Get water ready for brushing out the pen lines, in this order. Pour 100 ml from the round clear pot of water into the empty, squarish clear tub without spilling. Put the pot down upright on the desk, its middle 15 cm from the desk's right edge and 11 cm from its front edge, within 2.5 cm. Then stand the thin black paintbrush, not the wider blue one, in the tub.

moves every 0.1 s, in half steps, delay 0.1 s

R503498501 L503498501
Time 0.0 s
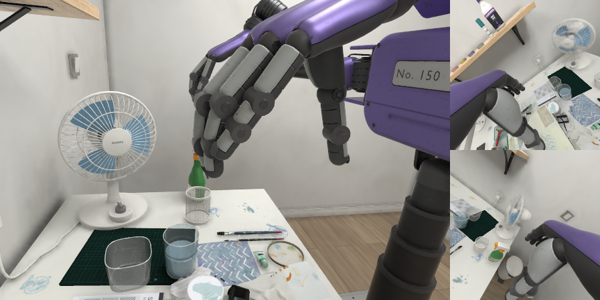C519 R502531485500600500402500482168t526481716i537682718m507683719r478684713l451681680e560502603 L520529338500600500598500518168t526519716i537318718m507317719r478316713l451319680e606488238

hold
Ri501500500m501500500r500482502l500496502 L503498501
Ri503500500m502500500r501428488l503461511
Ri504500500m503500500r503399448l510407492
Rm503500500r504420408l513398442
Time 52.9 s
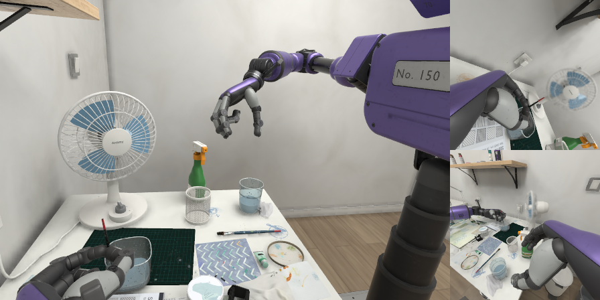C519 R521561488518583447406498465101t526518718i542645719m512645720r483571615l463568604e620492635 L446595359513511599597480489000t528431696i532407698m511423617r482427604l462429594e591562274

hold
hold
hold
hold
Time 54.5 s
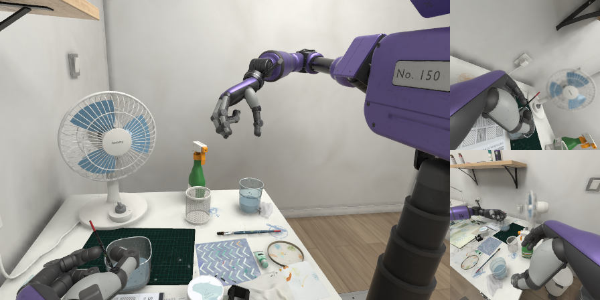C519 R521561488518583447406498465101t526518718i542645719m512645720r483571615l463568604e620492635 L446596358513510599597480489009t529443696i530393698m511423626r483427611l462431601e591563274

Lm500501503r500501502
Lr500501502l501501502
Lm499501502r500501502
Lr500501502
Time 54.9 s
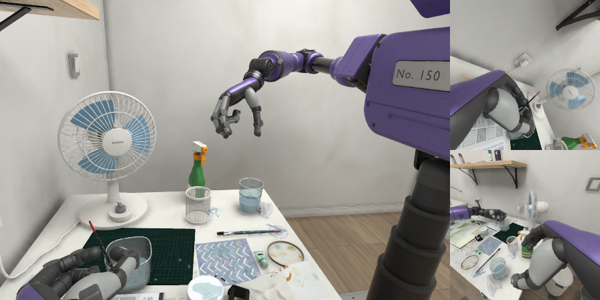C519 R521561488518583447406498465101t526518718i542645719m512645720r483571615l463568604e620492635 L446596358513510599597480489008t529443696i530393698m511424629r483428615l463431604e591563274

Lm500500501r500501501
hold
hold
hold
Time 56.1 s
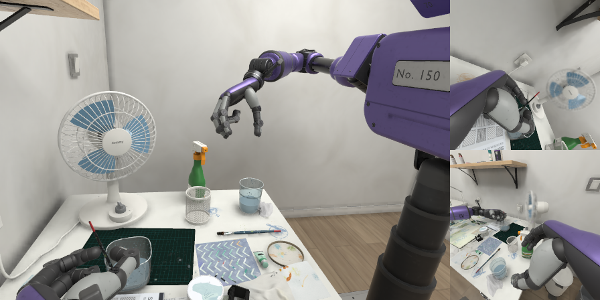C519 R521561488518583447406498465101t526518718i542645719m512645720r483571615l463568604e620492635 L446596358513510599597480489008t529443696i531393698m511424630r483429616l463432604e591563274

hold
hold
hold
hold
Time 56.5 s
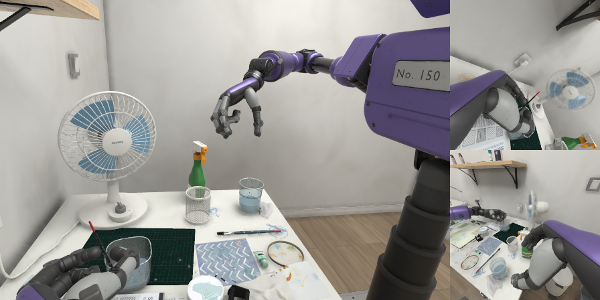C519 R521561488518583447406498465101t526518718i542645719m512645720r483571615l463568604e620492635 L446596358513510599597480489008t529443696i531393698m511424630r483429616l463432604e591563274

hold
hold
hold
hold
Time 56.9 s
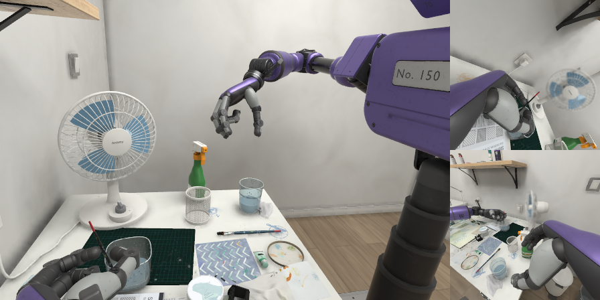C519 R521561488518583447406498465101t526518718i542645719m512645720r483571615l463568604e620492635 L446596358513510599597480489008t529443696i531393698m511424630r483429616l463432604e591563274

hold
hold
hold
hold
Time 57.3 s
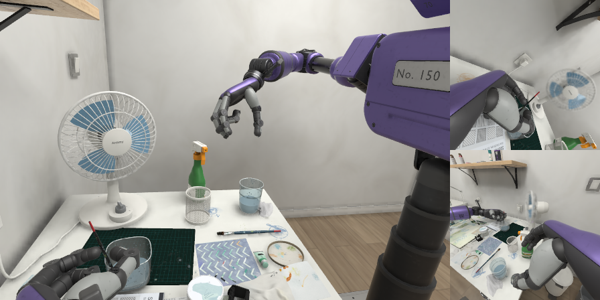C519 R521561488518583447406498465101t526518718i542645719m512645720r483571615l463568604e620492635 L446596358513510599597480489008t529443696i531393698m511424630r483429616l463432604e591563274

hold
hold
hold
hold
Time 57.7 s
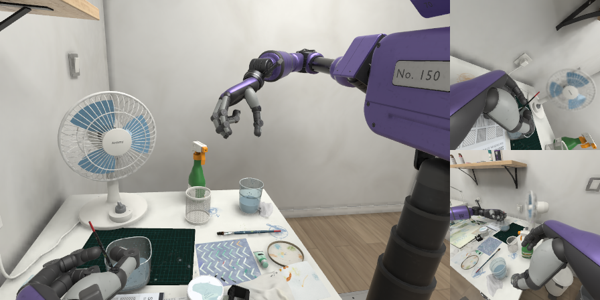C519 R521561488518583447406498465101t526518718i542645719m512645720r483571615l463568604e620492635 L446596358513510599597480489008t529443696i531393698m511424630r483429616l463432604e591563274

hold
hold
hold
hold
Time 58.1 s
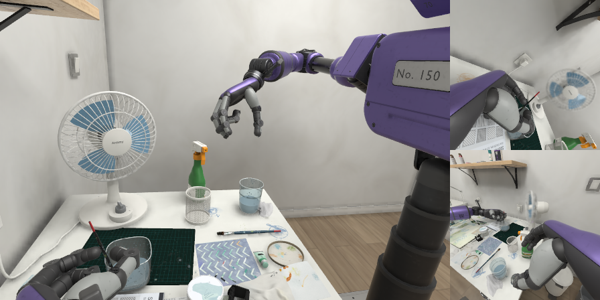C519 R521561488518583447406498465101t526518718i542645719m512645720r483571615l463568604e620492635 L446596358513510599597480489008t529443696i531393698m511424630r483429616l463432604e591563274

L504496500
L506496499
L508498498
L510498496
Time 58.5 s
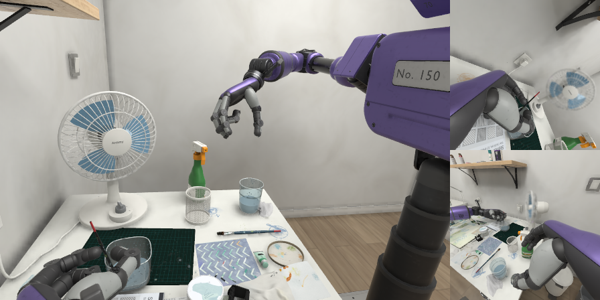C519 R521561488518583447406498465101t526518718i542645719m512645720r483571615l463568604e620492635 L447595358513510599597480489008t529443696i531393698m511424630r483429616l463432604e591563274

L512496497e483494518
L512496497
L511496495
L512498497
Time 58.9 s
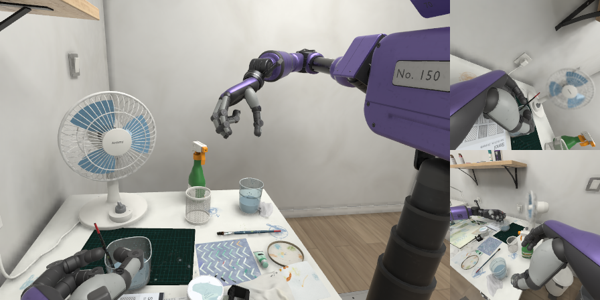C519 R521561488518583447406498465101t526518718i542645719m512645720r483571615l463568604e620492635 L448595357513510599597480489008t529443696i531393698m511424630r483430616l463432604e593563271

L512496497
L512496497
L510496496
L508496498
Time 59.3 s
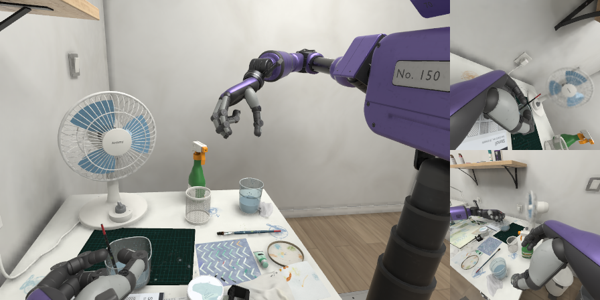C519 R521561488518583447406498465101t526518718i542645719m512645720r483571615l463568604e620492635 L451595357513510599597480489008t529443696i531393698m511424630r483430616l463432604e595563269

L509496499
L509496499
hold
hold
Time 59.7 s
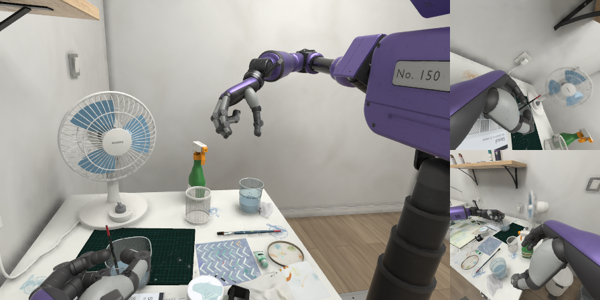C519 R521561488518583447406498465101t526518718i542645719m512645720r483571615l463568604e620492635 L452595356513510599597480489008t529443696i531393698m511424630r483430616l463432604e597564268

hold
hold
hold
hold
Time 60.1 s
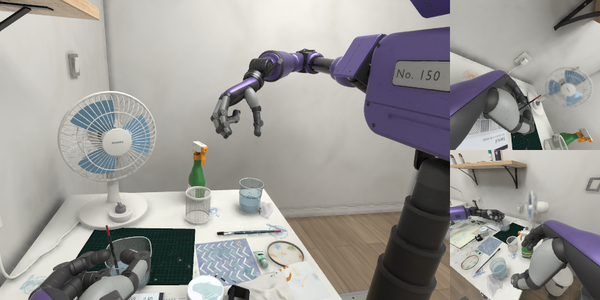C519 R521561488518583447406498465101t526518718i542645719m512645720r483571615l463568604e620492635 L452595356513510599597480489008t529443696i531393698m511424630r483430616l463432604e596564268

hold
hold
hold
hold
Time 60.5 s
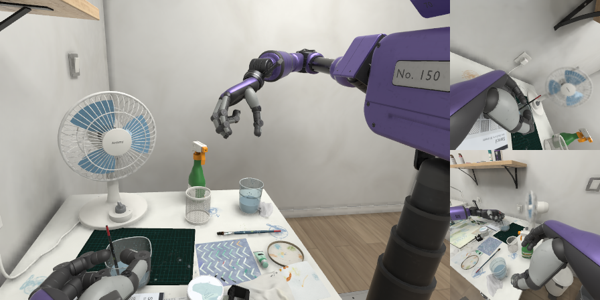C519 R521561488518583447406498465101t526518718i542645719m512645720r483571615l463568604e620492635 L452595356513510599597480489008t529443696i531393698m511424630r483430616l463432604e596564268

hold
hold
L502498496
L501498494
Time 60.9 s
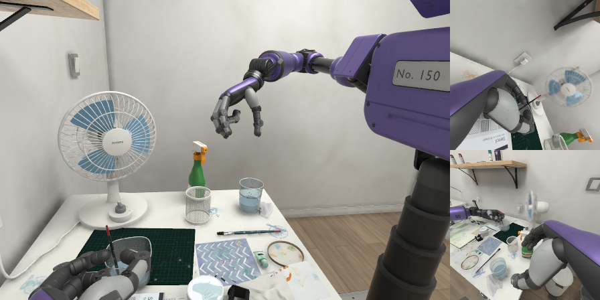C519 R521561488518583447406498465101t526518718i542645719m512645720r483571615l463568604e620492635 L452595356513510599597480489008t529443696i531393698m511424630r483430616l463432604e596564268

L499498491
L500496488
L500494481
L498492473
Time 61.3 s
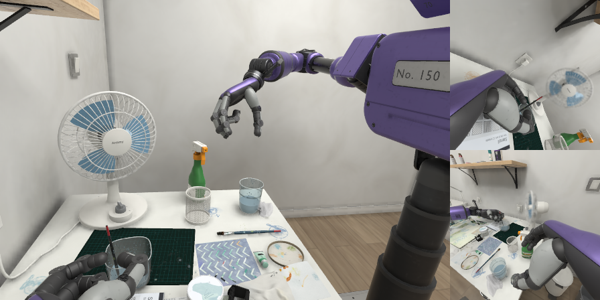C519 R521561488518583447406498465101t526518718i542645719m512645720r483571615l463568604e620492635 L451595354513510599597480489008t529443696i531393698m511424630r483430616l463432604e596563268

L496488463
L498480454
L512462450e485476498
L531444451e503472475
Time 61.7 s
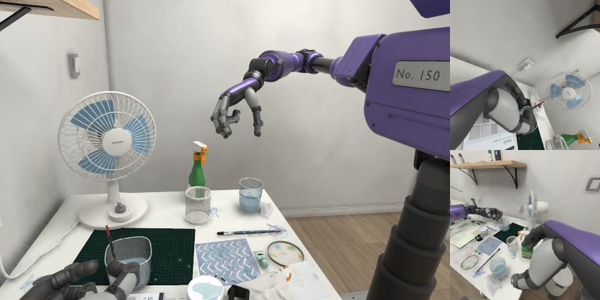C519 R521561488518583447406498465101t526518718i542645719m512645720r483571615l463568604e620492635 L450592345513510599597480489008t529443696i531393698m511424630r483430616l463432604e595561268

L541430452e519474462
L547424455e523474460
L548426456e521474466
L547426457e517476473
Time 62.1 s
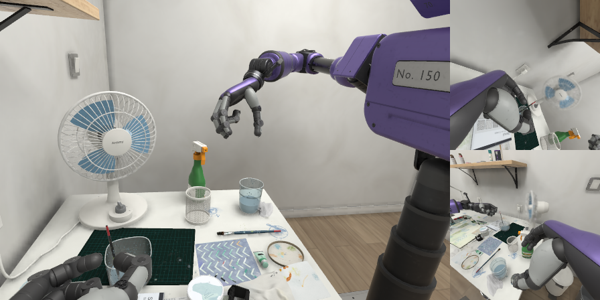C519 R521561488518583447406498465101t526518718i542645719m512645720r483571615l463568604e620492635 L459578335512511599597480491008t529443696i531393698m511424630r483430616l463432604e605555253

L541434461e507478484
L535448469
R502498503 L522462479
L513478487
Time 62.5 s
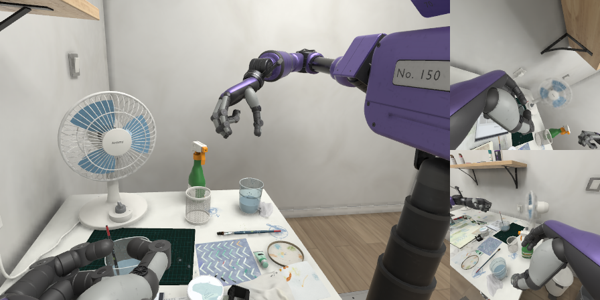C519 R521561488518583447406498465101t526518718i542645719m512645720r483571615l463568604e620492635 L467565327511511599598480491008t529443696i531393698m511424630r483430616l463432604e615549242

L507488496
hold
L503498501
hold
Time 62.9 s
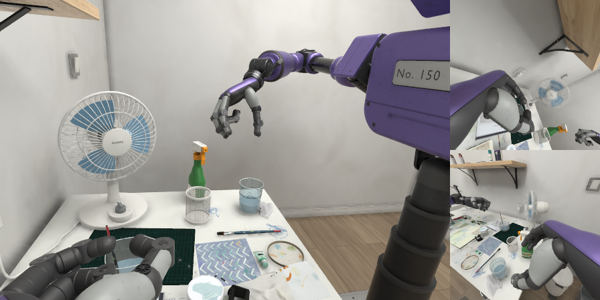C519 R521561488518583447406498465101t526518718i542645719m512645720r483571615l463568604e620492635 L468563326513510599597480489008t529443696i531393698m511424630r483430616l463432604e616548241

hold
hold
hold
hold
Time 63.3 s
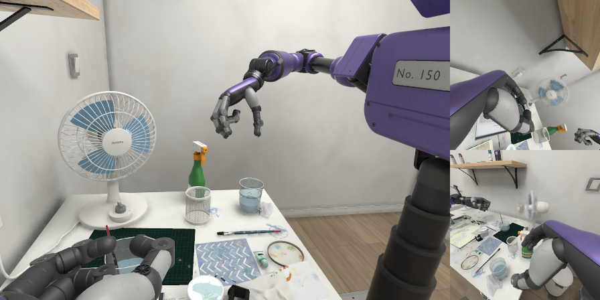C519 R521561488518583447406498465101t526518718i542645719m512645720r483571615l463568604e620492635 L468563326513510599597480489008t529443696i531393698m511424630r483430616l463432604e615548242

hold
hold
hold
hold
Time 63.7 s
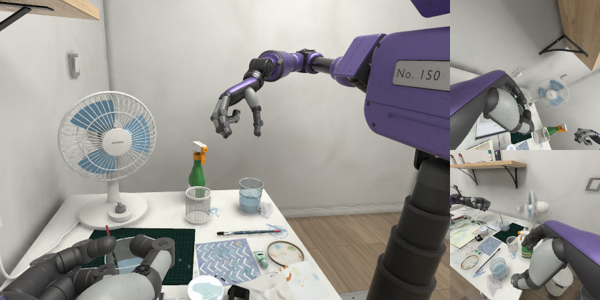C519 R521561488518583447406498465101t526518718i542645719m512645720r483571615l463568604e620492635 L468563326513510599597480489008t529443696i531393698m511424630r483430616l463432604e615548242

hold
hold
hold
hold
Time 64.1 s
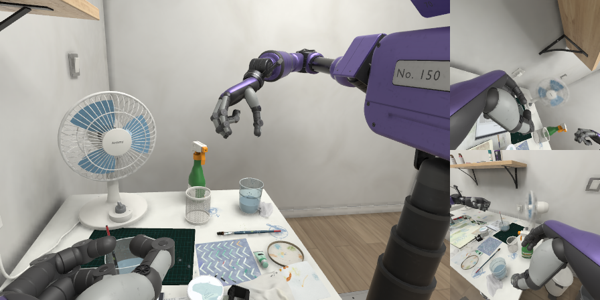C519 R521561488518583447406498465101t526518718i542645719m512645720r483571615l463568604e620492635 L468563326513510599597480489008t529443696i531393698m511424630r483430616l463432604e615548242

hold
hold
hold
hold
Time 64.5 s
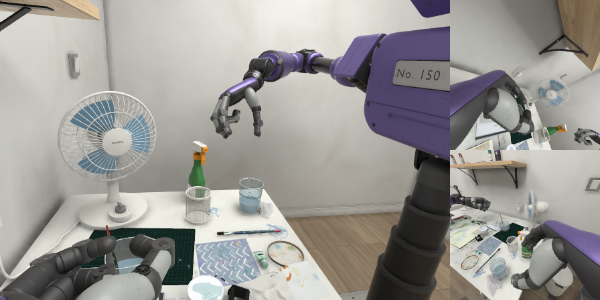C519 R521561488518583447406498465101t526518718i542645719m512645720r483571615l463568604e620492635 L468563326513510599597480489008t529443696i531393698m511424630r483430616l463432604e615548242

hold
hold
hold
hold
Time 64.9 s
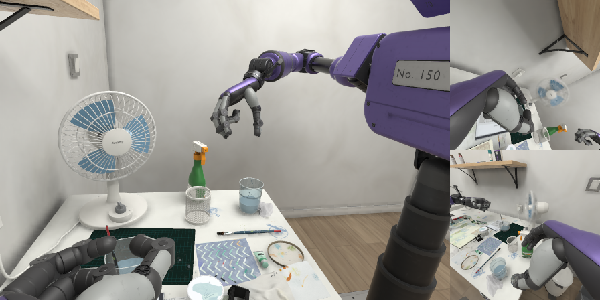C519 R521561488518583447406498465101t526518718i542645719m512645720r483571615l463568604e620492635 L468563326513510599597480489008t529443696i531393698m511424630r483430616l463432604e615548242

hold
hold
hold
hold
